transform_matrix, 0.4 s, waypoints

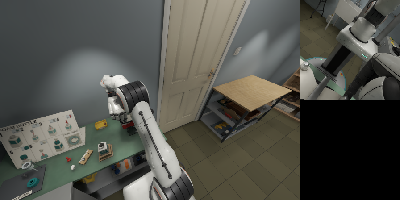R 555 50 211, -7 0 -100, -100 -2 7, 0, tips 18 53 175, 24 78 178, 9 63 90, -14 60 80, -31 59 73. Base. Camera 17 118 835, 67 -36 -65, -47 -88 0
matrix: 0.019 -0.997 -0.069 0.555 -1.000 -0.019 -0.005 0.050 0.004 0.070 -0.998 0.211; gripper: 0.000; thumb: 0.018 0.053 0.175; index: 0.024 0.078 0.178; middle: 0.009 0.063 0.090; ring: -0.014 0.060 0.080; little: -0.031 0.059 0.073
base: 0.000 0.000 0.000

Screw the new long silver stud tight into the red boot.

matrix: -0.487 -0.872 -0.056 0.557 -0.874 0.486 0.028 0.045 0.003 0.063 -0.998 0.211; thumb: 0.027 0.066 0.171; index: 0.026 0.062 0.172; ring: -0.014 0.060 0.079; little: -0.030 0.059 0.073
